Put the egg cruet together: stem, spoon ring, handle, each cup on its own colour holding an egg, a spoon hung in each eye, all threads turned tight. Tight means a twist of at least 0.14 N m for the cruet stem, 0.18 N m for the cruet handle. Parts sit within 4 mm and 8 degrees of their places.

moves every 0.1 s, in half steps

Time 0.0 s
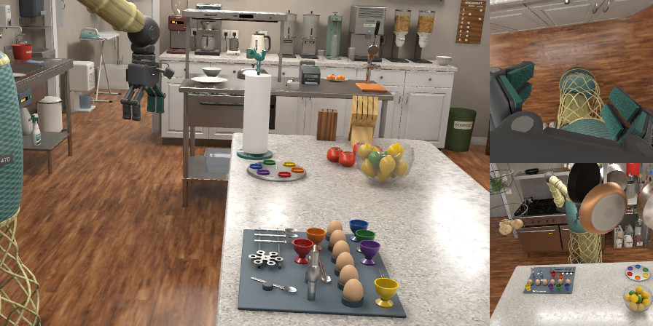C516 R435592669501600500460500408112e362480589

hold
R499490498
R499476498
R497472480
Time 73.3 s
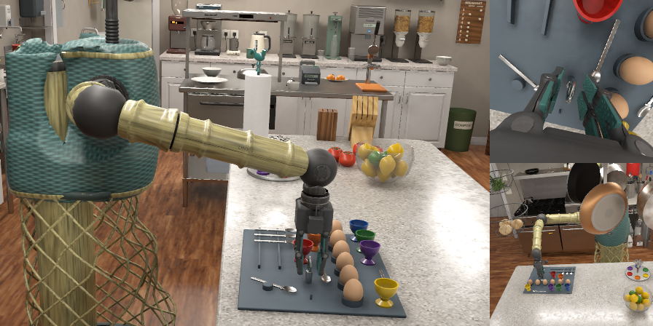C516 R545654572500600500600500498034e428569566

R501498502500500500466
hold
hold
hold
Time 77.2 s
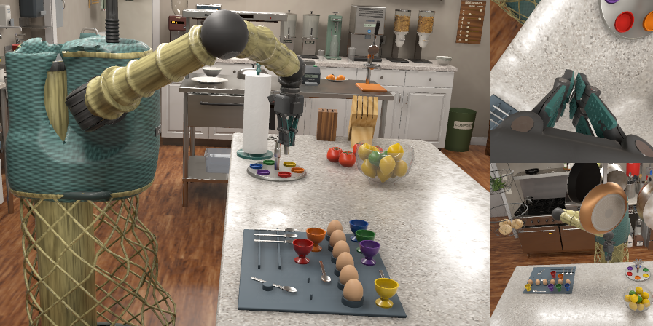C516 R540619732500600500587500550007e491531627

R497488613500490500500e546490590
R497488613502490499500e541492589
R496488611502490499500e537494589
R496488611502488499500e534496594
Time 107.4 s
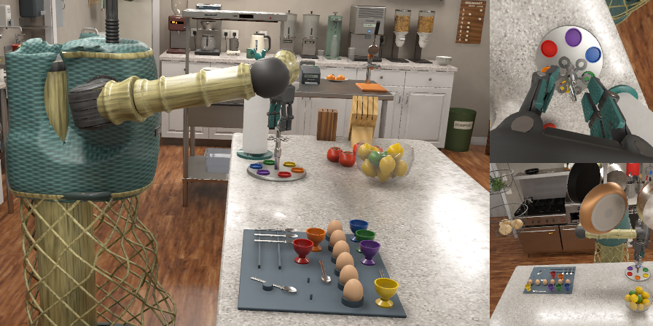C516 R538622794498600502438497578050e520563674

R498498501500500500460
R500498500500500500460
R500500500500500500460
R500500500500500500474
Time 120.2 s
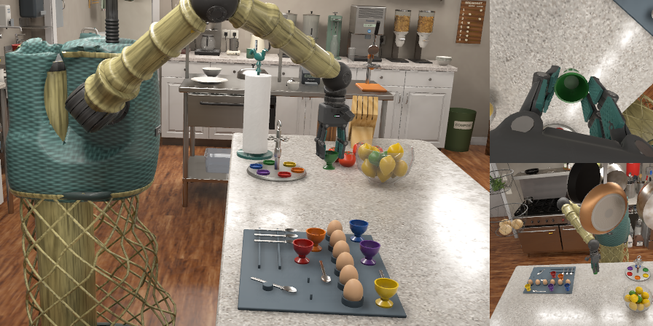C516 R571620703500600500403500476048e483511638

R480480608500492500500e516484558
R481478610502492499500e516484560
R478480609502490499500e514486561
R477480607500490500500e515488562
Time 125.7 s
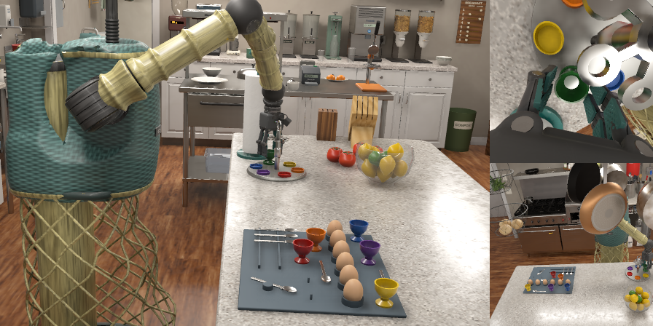C516 R531651813500600500416500445057e501524720

R500456500
R500424500e484466478
R500402500e480458471
R502388499e474454469
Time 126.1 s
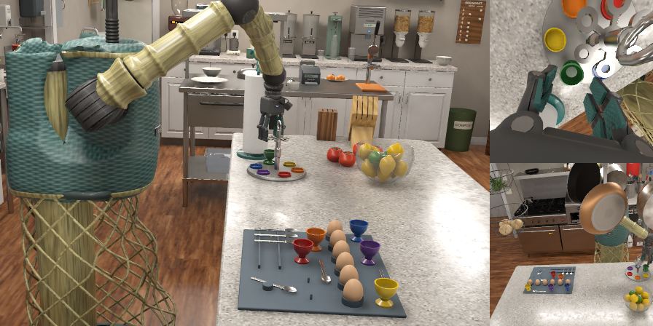C516 R532633813500600500416500445057e497516716

R503386497e473456469
R511392490e478462465
R526402476498498501500e486472458
R548434454498496501500e500490451
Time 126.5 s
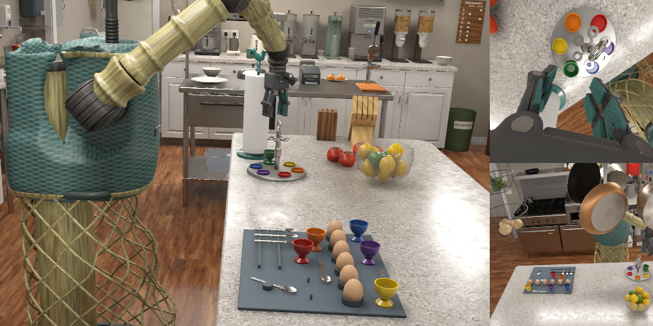C516 R535611809500600500417500444057e492508708

R566468435500494500500e514506442
R576498419500494500500e521516438
R572514414500492500500e523520437
R559518408500492500500e518520430
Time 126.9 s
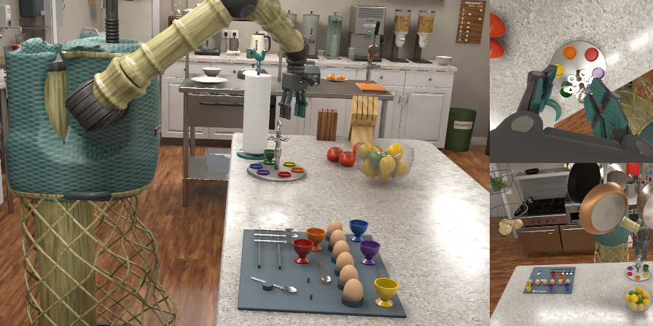C516 R551611792500600501420500440057e496511695

R549518403500492500500e511514427
R538518394498492501500e504512420
R528518391498492501500e499508416
R524518390499492498500e494508415
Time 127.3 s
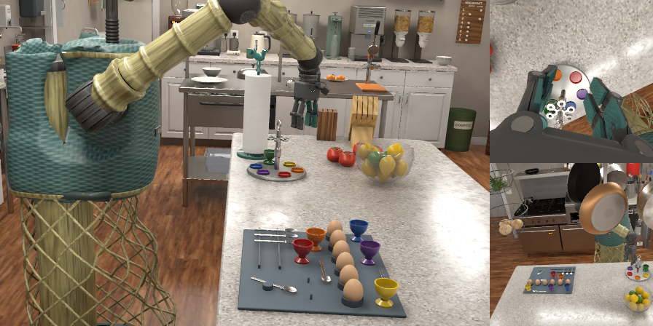C516 R559615769500600500424500435057e498513677

R522518391499492498504e492508416
R520518392500492500500e491512418
R522520391498492501500e489514419
R522520391498492501500e488518422
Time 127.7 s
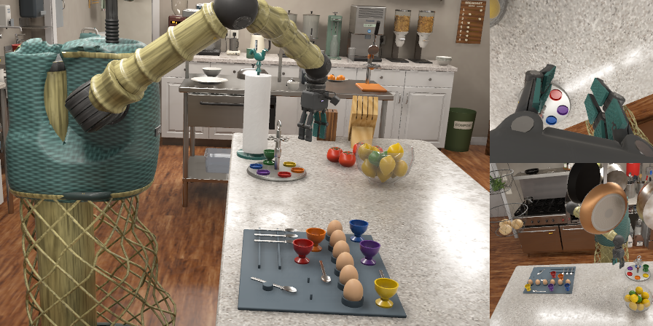C516 R563619745500600500428500430061e496516658

R523518393500492500500e486518422
R522518391500492500500e484518423
R522518391498492501500e482520428
R522518391498492501500e480522431
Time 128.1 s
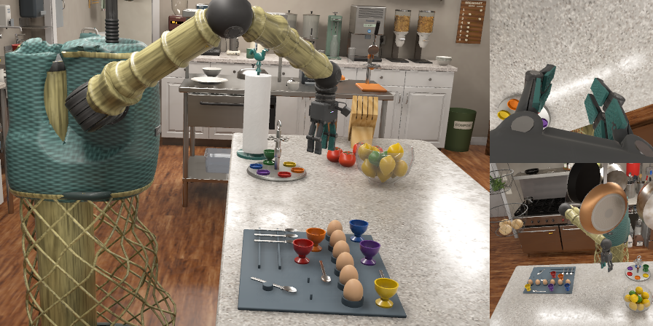C516 R568623721500600500433500426061e492520642

R522518391500492500500e479524431
R522518391500492500500e479524433
R522520391498492501500e479526438
R523520393497492499500e480528441
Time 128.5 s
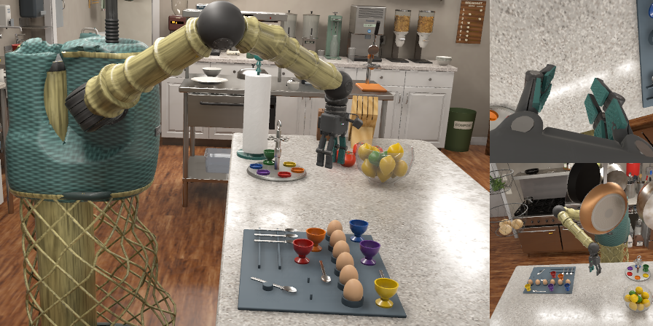C516 R573628696500600500437500422061e488526627

R523518393499492498505e478528442
R523516393500492500500e477528446
R522518391498492501500e479530450
R524520390498492501500e479530452
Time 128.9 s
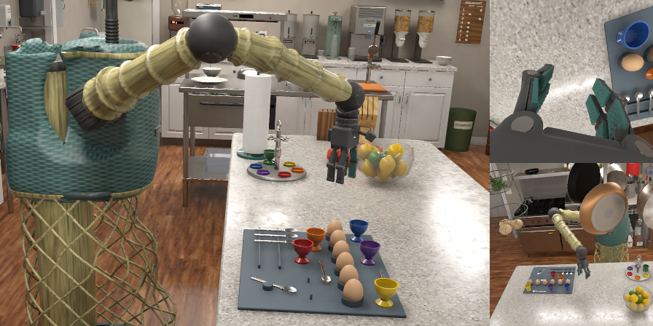C516 R578632673500600500442500418066e483533614

R522518391499492498500e478528455
R522518391499492498500e479530458
R521518394498492501500e483532463
R521520400498494501500e487530468
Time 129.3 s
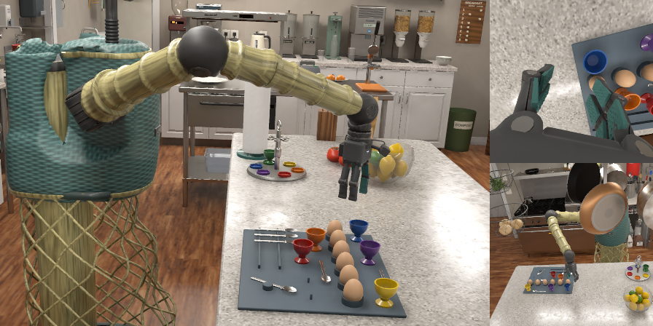C516 R583636649499600501447500415066e479540605

R520522411499494498500e488528472
R512528441e496524482
R505530473e504518494
R502520495
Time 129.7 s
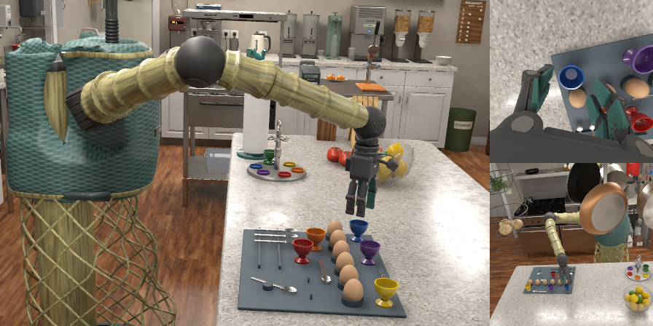C516 R585642637500600501449501414066e478545601

R501506502498500501500
hold
hold
hold
hold
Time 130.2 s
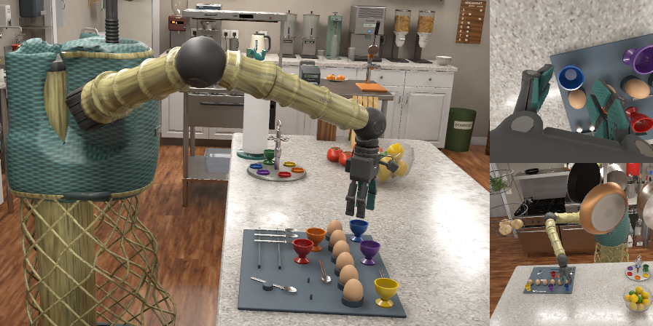C516 R585642638500600500449500414066e478546601

R499498504
R499498504
hold
hold
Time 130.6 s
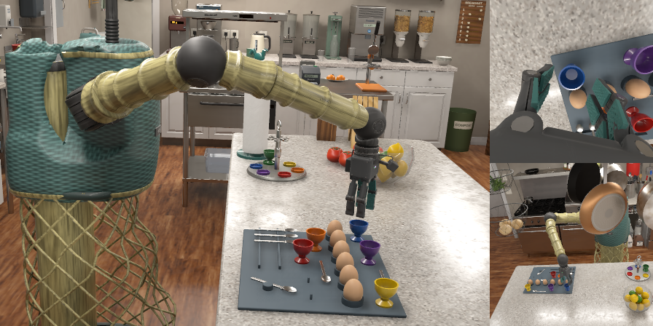C516 R585642638500600500449500414066e478545601

R500524500
R500548500
R500554500e509526497
R500540500
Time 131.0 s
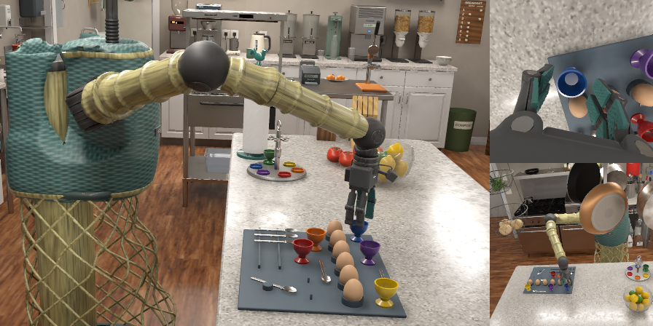C516 R585649638499600500449500414066e480549601

R498522501
hold
hold
R499500503499500498476
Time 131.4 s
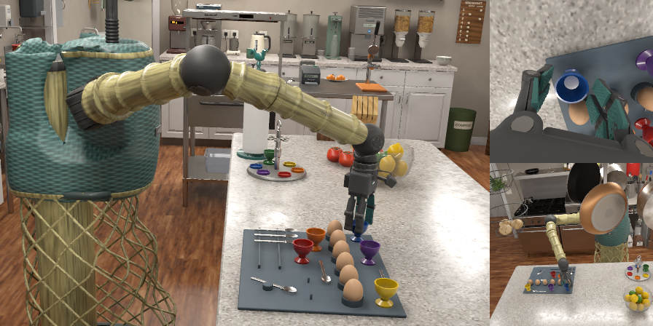C516 R585653638500600500449500414066e481550601

hold
hold
hold
hold
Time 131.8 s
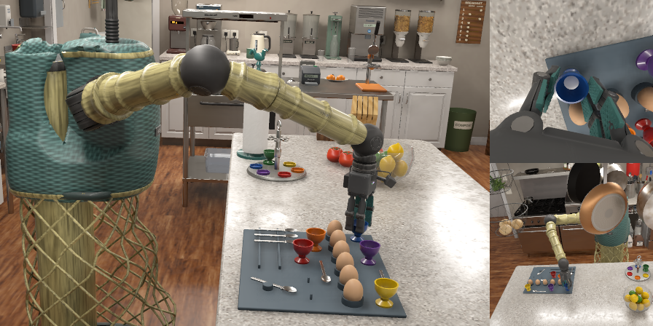C516 R585653638500600500449500414048e480550601

hold
R500498500500500500492
hold
hold
hold
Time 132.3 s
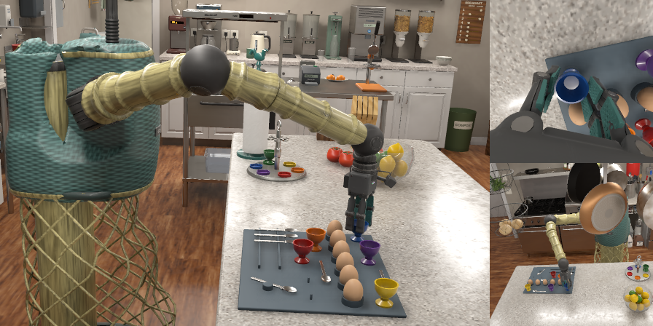C516 R585653638500600500449500414048e480550601

R499480503
R496462508
R484446527500498500500
R466444550e480468498
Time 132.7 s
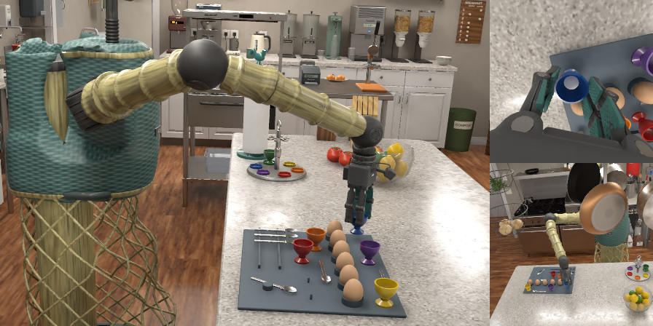C516 R584646640501600500450500414048e478546601

R453460571e481468500
R443484585501500502500e489470506
R439496593e495472510
R439498593e496474512
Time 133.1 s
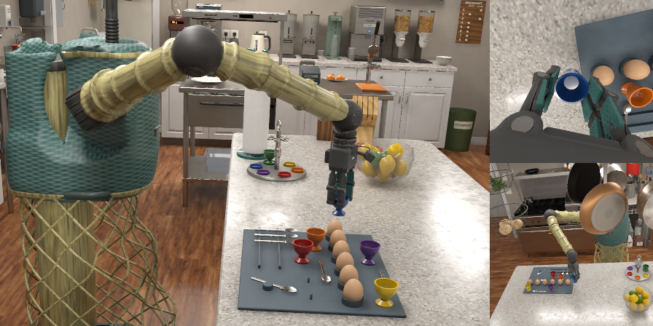C516 R572641657501600500450500413048e475539602

R436498592501498502500e500474517
R436496592e503474520
R437496594e506474523
R437498594e510474528
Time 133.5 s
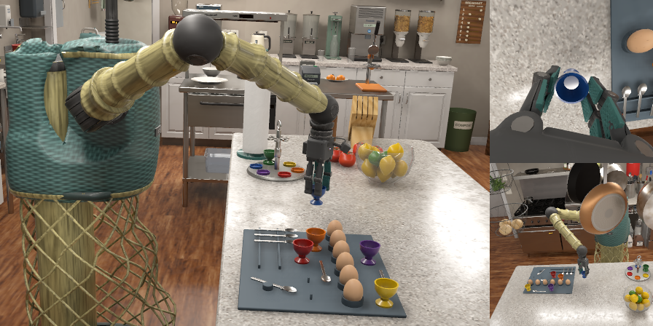C516 R559641677500600499451500413048e476533607

R439496593e513472532
R437496594503498501500e514474535
R438496595e516474539
R438496591e519476544
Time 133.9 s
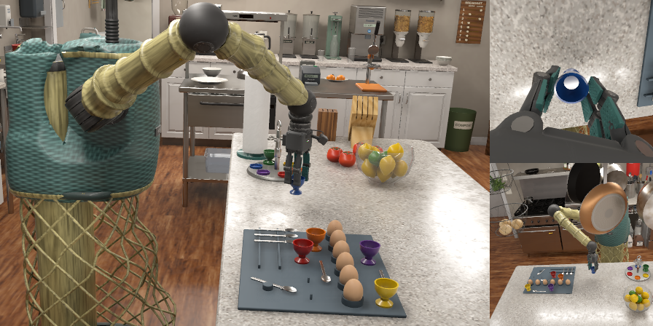C516 R545640697501600500452500413048e479526615

R438496591e521474548
R437498594501498502500e523476554
R439498593e524476557
R440496590e523476562
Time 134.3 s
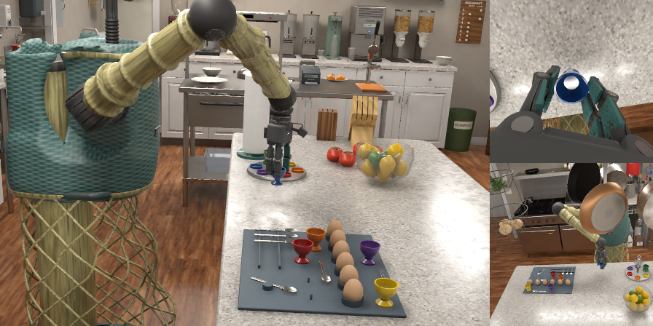C516 R532640717500600500452500412048e483520627

R439496593500498500500e523474566
R438498591e524476570
R439496593e523476573
R441496592e521480575
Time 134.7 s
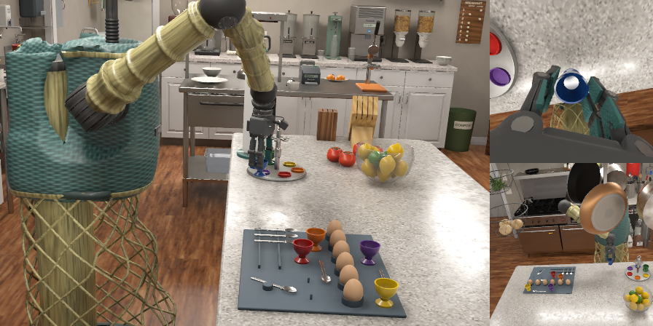C516 R518639737500600499453500412048e488514643

R441498592e519482580
R446498597503498501500e519484586
R461496602e523490592
R477496607e525498597
